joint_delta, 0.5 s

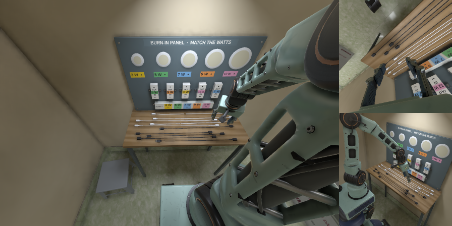R joints -23 0 -46 134 -3 26 5, 404 -165 202, 32 -16 -94, 44 90 0, 71. Torso joints 306. Base. Camera 0 133 683, 69 -1 -72, -2 -100 0

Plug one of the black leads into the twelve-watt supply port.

R501565527490583453471500
